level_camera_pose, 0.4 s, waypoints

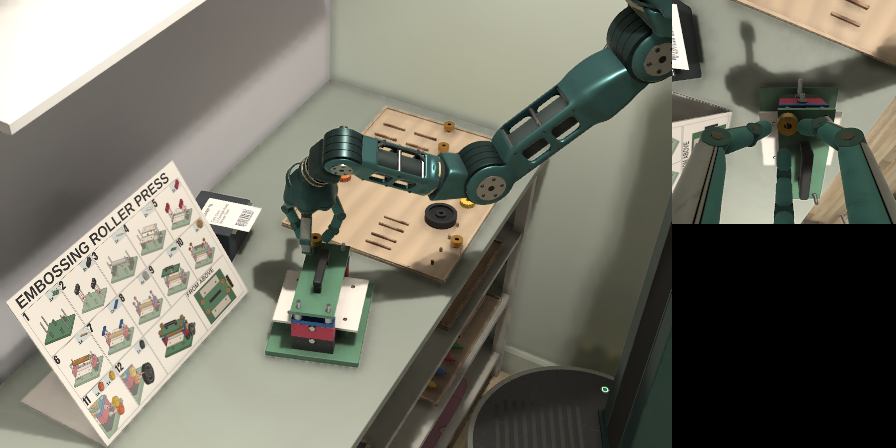R -33 1158 1318, 0 100 0, 77 0 -64, 36, tips 0 -25 152, 24 14 153, -22 13 152. Base. Camera 1303, 1 65 76, 100 -1 0
R492789579500600500577500436036t500500500i500500500m500500500 B500500500

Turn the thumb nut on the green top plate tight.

R484790578500600500577500436035i498499500
